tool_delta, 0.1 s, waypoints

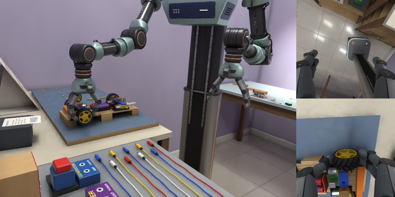R -235 308 849, 0 100 0, -82 0 -57, 58, tips 0 -36 145, 12 39 147, -12 38 147. L 316 232 857, 0 100 0, -80 0 59, 126, tips 0 75 145, 12 -74 147, -12 -74 147. Base. Camera 379, 1 27 96, 100 -4 0

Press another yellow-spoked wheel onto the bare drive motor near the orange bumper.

R499500501500500500486t500501500i500500501m500500501 L501500500500501500500 B500500500
